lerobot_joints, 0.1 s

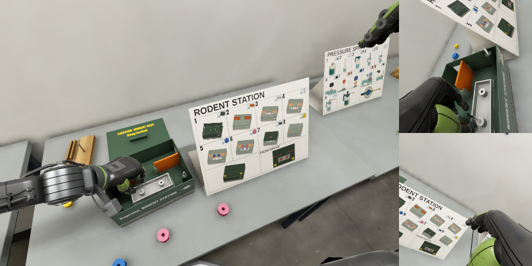R joints 14 99 37 118 104 -99 33, 319 -375 477, 0 0 -100, 100 0 0, 96, tips 15 -12 123, 21 106 124, 4 106 125, -13 107 122, -28 104 102. L joints 76 56 -105 127 37 -42 48, 388 113 94, 4 -5 -100, -72 69 -7, 11, tips 15 -29 124, 15 -65 125, 6 -44 73, -10 -40 66, -22 -39 59. Torso joints 462. Base. Camera 98 -16 627, 64 -13 -76, -20 -98 0
{"right_j1.pos": 14.4, "right_j2.pos": 98.8, "right_j3.pos": 37.0, "right_j4.pos": 117.7, "right_j5.pos": 104.0, "right_j6.pos": -98.6, "right_j7.pos": 33.2, "right_grip.pos": 100, "right_thumb_x.pos": 14.9, "right_thumb_y.pos": -12.0, "right_thumb_z.pos": 123.1, "right_index_x.pos": 21.1, "right_index_y.pos": 105.6, "right_index_z.pos": 124.2, "right_middle_x.pos": 3.9, "right_middle_y.pos": 106.3, "right_middle_z.pos": 125.3, "right_ring_x.pos": -12.5, "right_ring_y.pos": 106.7, "right_ring_z.pos": 121.6, "right_little_x.pos": -28.1, "right_little_y.pos": 104.3, "right_little_z.pos": 102.2, "left_j1.pos": 76.0, "left_j2.pos": 56.4, "left_j3.pos": -104.7, "left_j4.pos": 127.5, "left_j5.pos": 36.8, "left_j6.pos": -42.1, "left_j7.pos": 48.4, "left_grip.pos": 11, "left_thumb_x.pos": 15.5, "left_thumb_y.pos": -28.7, "left_thumb_z.pos": 124.5, "left_index_x.pos": 15.2, "left_index_y.pos": -65.5, "left_index_z.pos": 125.1, "left_middle_x.pos": 6.4, "left_middle_y.pos": -43.7, "left_middle_z.pos": 73.4, "left_ring_x.pos": -10.2, "left_ring_y.pos": -40.4, "left_ring_z.pos": 65.9, "left_little_x.pos": -21.7, "left_little_y.pos": -39.1, "left_little_z.pos": 59.4, "t1.pos": 461.7, "forward.pos": 0.0, "left.pos": 0.0, "turn_left.pos": 0.0}

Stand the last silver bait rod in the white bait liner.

{"right_j1.pos": 14.4, "right_j2.pos": 98.7, "right_j3.pos": 37.0, "right_j4.pos": 117.8, "right_j5.pos": 104.0, "right_j6.pos": -98.6, "right_j7.pos": 33.2, "right_grip.pos": 100, "right_thumb_x.pos": 14.9, "right_thumb_y.pos": -12.0, "right_thumb_z.pos": 123.1, "right_index_x.pos": 21.1, "right_index_y.pos": 105.6, "right_index_z.pos": 124.3, "right_middle_x.pos": 3.9, "right_middle_y.pos": 106.3, "right_middle_z.pos": 125.3, "right_ring_x.pos": -12.6, "right_ring_y.pos": 106.7, "right_ring_z.pos": 121.6, "right_little_x.pos": -28.2, "right_little_y.pos": 104.3, "right_little_z.pos": 102.2, "left_j1.pos": 78.8, "left_j2.pos": 57.2, "left_j3.pos": -104.0, "left_j4.pos": 129.2, "left_j5.pos": 40.6, "left_j6.pos": -43.5, "left_j7.pos": 47.1, "left_grip.pos": 11, "left_thumb_x.pos": 15.4, "left_thumb_y.pos": -28.5, "left_thumb_z.pos": 123.8, "left_index_x.pos": 15.2, "left_index_y.pos": -66.1, "left_index_z.pos": 125.1, "left_middle_x.pos": 6.4, "left_middle_y.pos": -43.5, "left_middle_z.pos": 73.5, "left_ring_x.pos": -10.3, "left_ring_y.pos": -40.8, "left_ring_z.pos": 65.6, "left_little_x.pos": -20.9, "left_little_y.pos": -38.8, "left_little_z.pos": 58.6, "t1.pos": 461.8, "forward.pos": -0.1, "left.pos": 0.1, "turn_left.pos": 0.0}
